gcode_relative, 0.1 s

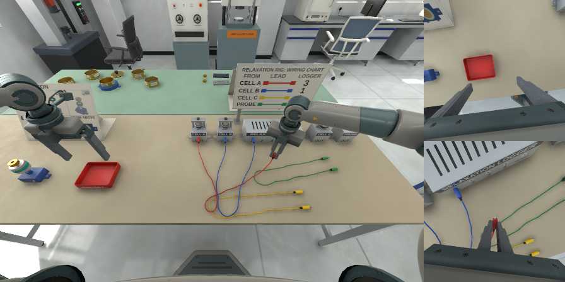R 561 -286 902, -1 0 -100, -53 -85 0, 12. L 463 449 1027, 0 0 -100, 0 -100 0, 128. Base. Head 0 49. Camera 133 1 1490, 66 0 -75, 0 -100 0

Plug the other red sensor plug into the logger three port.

T1 G91 G1 X17.1 Y-9.0 Z-3.1 A-0.1 B0.0 C6.1 S0.4
